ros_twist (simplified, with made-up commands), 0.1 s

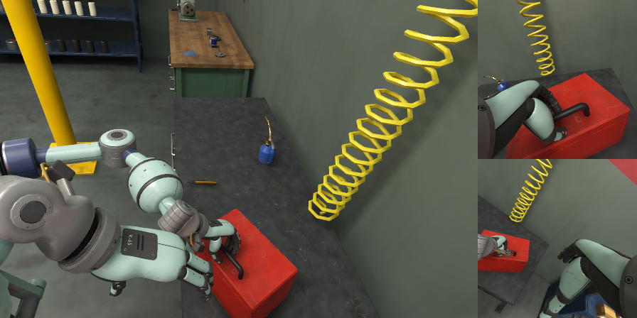R 524 -192 1404, 0 0 -100, 100 0 0, 96, tips 15 -12 123, 21 106 124, 4 106 125, -13 107 122. L 678 22 1093, 17 -21 -96, -87 -49 -4, 30, tips 15 -25 124, 21 -69 125, 4 -69 125, -12 -70 122. Camera 554 -398 1808, 21 74 -64, 98 -19 10

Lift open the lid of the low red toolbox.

right_twist: {linear: {x: 0.000, y: 0.000, z: 0.000}, angular: {x: 0.00, y: 0.00, z: 0.00}}
right_gripper: {position: 0.096}
right_thumb: {thumb_x: 0.000, thumb_y: 0.000, thumb_z: 0.000}
right_index: {index_x: 0.000, index_y: 0.000, index_z: 0.000}
right_middle: {middle_x: 0.000, middle_y: 0.000, middle_z: 0.000}
right_ring: {ring_x: 0.000, ring_y: 0.000, ring_z: 0.000}
left_twist: {linear: {x: 0.000, y: 0.000, z: 0.000}, angular: {x: 0.00, y: 0.00, z: 0.00}}
left_gripper: {position: 0.027}
left_thumb: {thumb_x: -0.001, thumb_y: -0.023, thumb_z: -0.001}
left_index: {index_x: 0.000, index_y: 0.031, index_z: 0.000}
left_middle: {middle_x: 0.000, middle_y: 0.029, middle_z: 0.000}
left_ring: {ring_x: 0.000, ring_y: 0.025, ring_z: 0.000}
